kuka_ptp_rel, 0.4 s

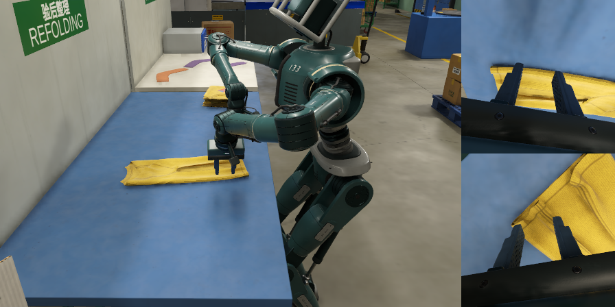R joints 102 26 -115 130 -94 64 -50, 288 -61 864, -2 6 -100, 46 89 5, 40. L joints 98 59 -112 127 -86 56 -28, 355 148 881, 0 -37 -93, 100 -3 1, 41. Torso joints 360. Base. Camera 451 1260 1477, -9 -90 -43, -99 11 -1

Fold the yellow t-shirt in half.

R: PTP_REL {A1 -0.52, A2 6.90, A3 -1.29, A4 3.10, A5 -4.00, A6 -3.72, A7 8.38}
L: PTP_REL {A1 -1.41, A2 0.00, A3 -0.60, A4 3.70, A5 -3.92, A6 -2.19, A7 5.00}
SET_torso({t1 2.5})
